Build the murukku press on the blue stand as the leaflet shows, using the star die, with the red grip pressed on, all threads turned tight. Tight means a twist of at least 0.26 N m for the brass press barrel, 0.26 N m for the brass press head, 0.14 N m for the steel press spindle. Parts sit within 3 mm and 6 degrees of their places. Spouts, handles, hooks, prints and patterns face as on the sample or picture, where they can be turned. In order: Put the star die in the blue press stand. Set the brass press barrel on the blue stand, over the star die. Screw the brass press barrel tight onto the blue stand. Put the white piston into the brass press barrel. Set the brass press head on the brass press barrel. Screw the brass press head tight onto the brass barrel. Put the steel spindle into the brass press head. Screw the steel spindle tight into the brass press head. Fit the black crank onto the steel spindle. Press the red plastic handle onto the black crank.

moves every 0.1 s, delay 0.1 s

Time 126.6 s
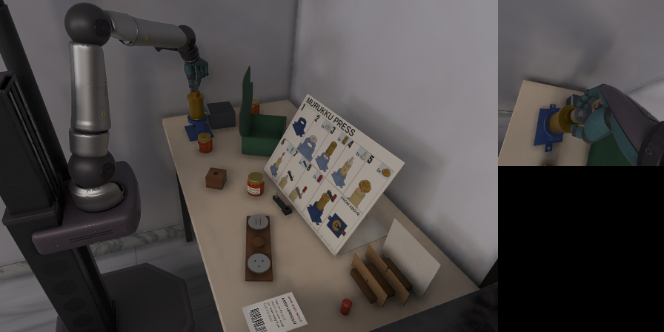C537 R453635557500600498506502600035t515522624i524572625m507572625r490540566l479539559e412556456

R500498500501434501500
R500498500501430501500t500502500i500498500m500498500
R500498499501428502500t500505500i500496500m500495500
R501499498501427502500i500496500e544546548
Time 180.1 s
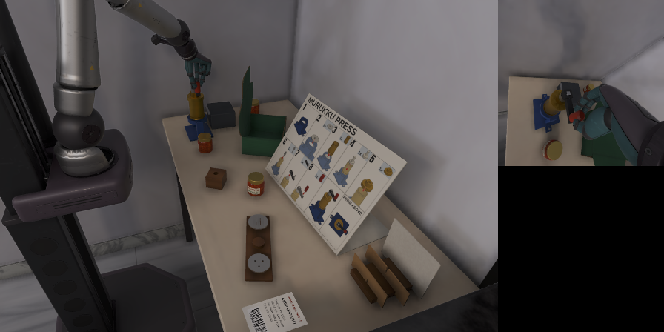C537 R458627542500600499537501593013t514532624i524560625m506560625r490543556l478542551e416525452

R499508497t505529488
hold
hold
hold
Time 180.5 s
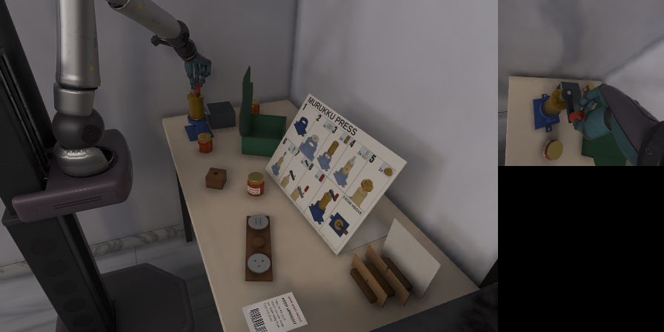C537 R458627542501600500537500593012t515533623i524559624m505560624r490543556l478542551e416525452

R500509498t505533485i497486495m500486494
R499512497t505534483i497485494m500485493
hold
R499511497t504534484i497484494m500485492
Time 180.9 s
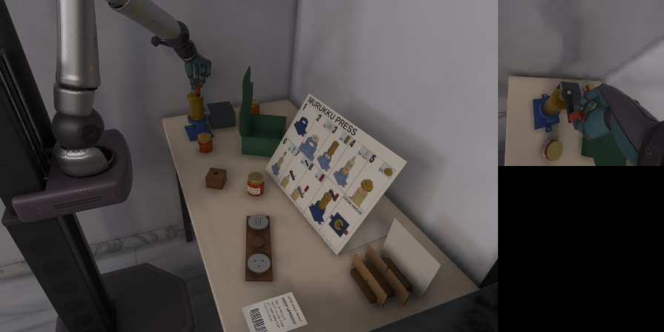C537 R458628542501600500537500593011t515533623i524559624m505560624r490543556l478542551e417525452

Rt504533484
hold
hold
R499513497t504534483i496484493m500484492
R499515496
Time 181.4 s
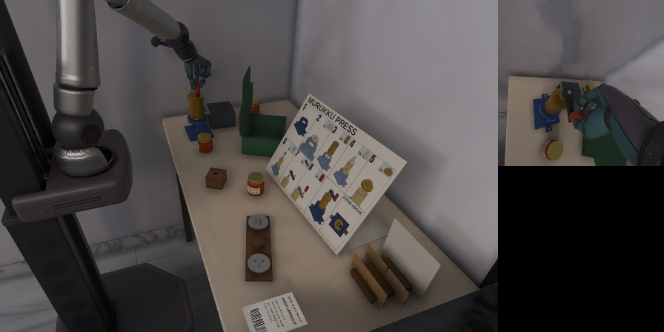C537 R458628542501600500537500593010t516534623i525559624m505560624r490543556l478542551e417525452

hold
Rt505536482i496483493m502483492
Rt505536481i496482493
hold
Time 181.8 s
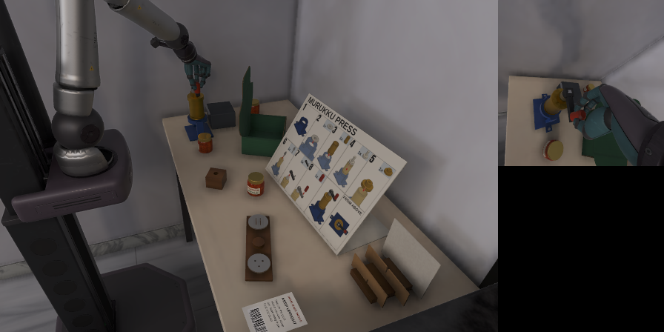C537 R458628542501600501537499593010t516535623i524559624m504560624r490543556l478542551e417525452

hold
R497505499t503533484i496483493m500484492
R495498501t503529487i496485494m500486493
R493497501t502526489i496486495m500487494
R490498500t501524490i497488495m499487494
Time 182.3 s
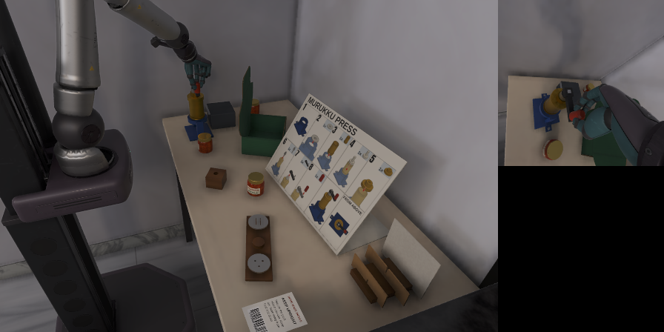C537 R458628542501600500537499593011t517535623i525560625m506561625r490543556l478542551e416525451

Rt501523491i497489496m500488495
Rt501522491m500489495
Rt501521492
Ri498489497m500490496
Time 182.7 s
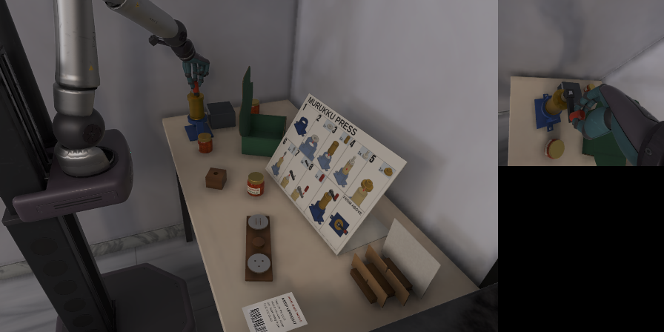C537 R457627542501600499538500593011t517534623i524560625m505560624r490543556l478542551e415525451

Rt500520493
R499499499500500500500
hold
hold
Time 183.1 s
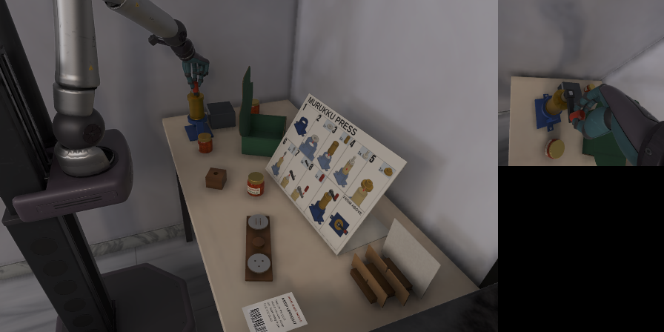C537 R456627542501600499538500593011t517534623i524560625m505560625r490543556l478542551e415525451

hold
R500499499
hold
hold
hold
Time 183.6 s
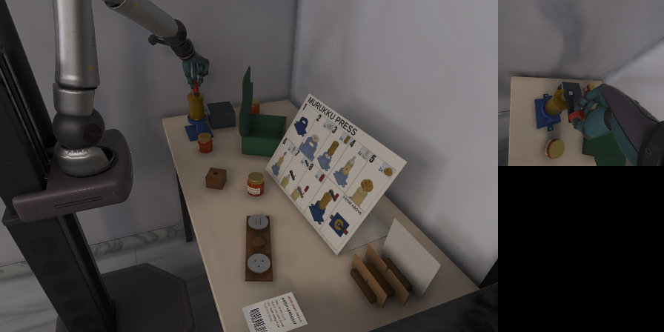C537 R456627542501600499538501593011t517534623i524560625m505561625r490543556l478542551e415525451

Rt500519493i498490496m500491496
R498500499t500509497i499495498m500495498
R497501499t500499500i500501500m500501500
R497502499499499501500t500497500i500503500m500502500
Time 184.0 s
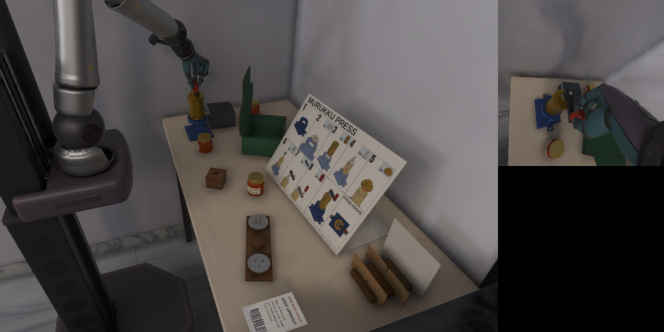C537 R456627542501600499538501593012t517534623i525560625m505561625r490543556l478542551e415525451

Rt500496500i500504500m500505500
R498501499t499488500i500513500m500512500r500498502l500499502
R498500499500500500500t499486501i499514500m501517500r500499504l501498503
Rt499490501i499510500m501512500r500498507l501498505
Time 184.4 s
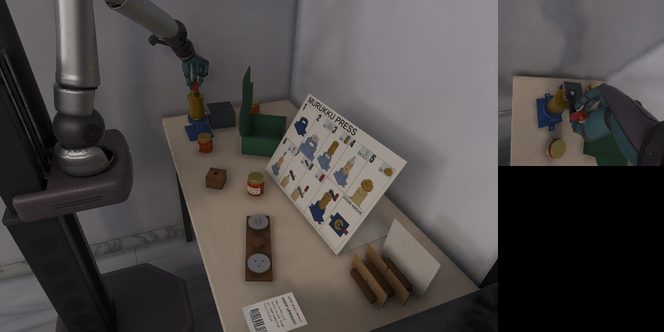C537 R456627542500600498537502593028t516526624i525569626m505569625r490542557l478541552e415525451

Rm501504501l500499503
Rm501499500r500500504
Rr500500502l500500502
Rr500500502
Rr500500502
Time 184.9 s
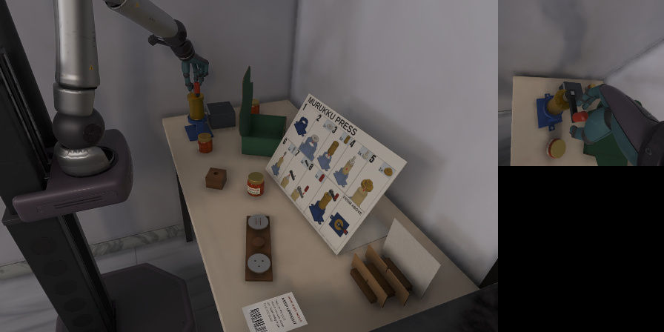C537 R456627542500600498537502593042t515518625i524576625m506576625r490541563l478540556e415525451

Rr500500502l501500502
hold
R500494498r500499501
R500486498l500500501
R499474497
R497464494t500499500i500501500m500501500
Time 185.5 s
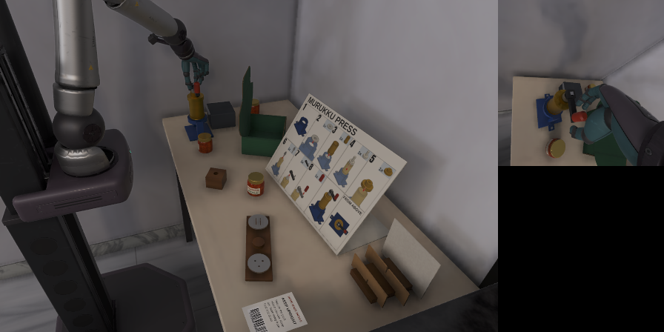C537 R456626542500600498537502593042t515518625i524576625m506576625r490540566l479539559e414525450

R491460485501500500500t500487500i500513500m500513500
R483462473t500475500i500525500m500524500
R478469465t500472498i500528498m500528500
R477477463501499500500i500518498
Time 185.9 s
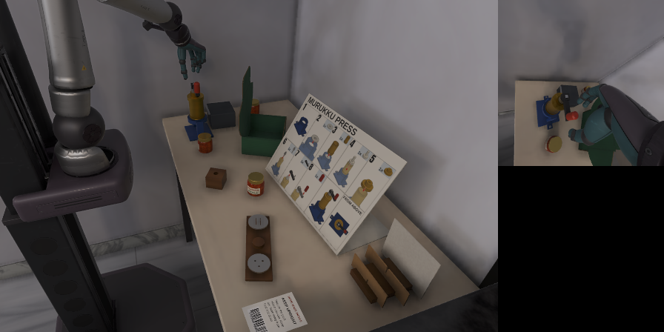C537 R453613538500600499537501593065t515507625i524588626m506587625r490540566l478539559e408522441

R481484468t500491498
R486490475
R492494484
R496497492
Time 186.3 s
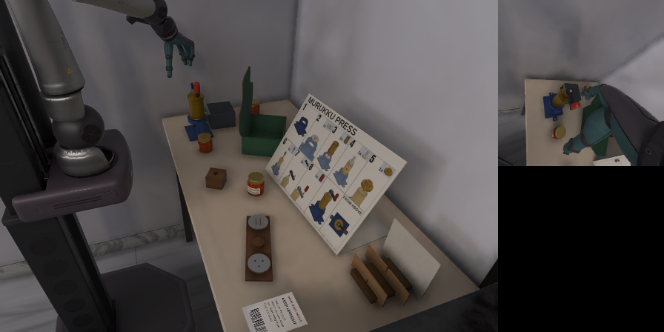C537 R446606527500600500536500593096t515488623i524606624m507606625r490540566l478539559e398522429

hold
hold
R500500498500501500500
hold
hold
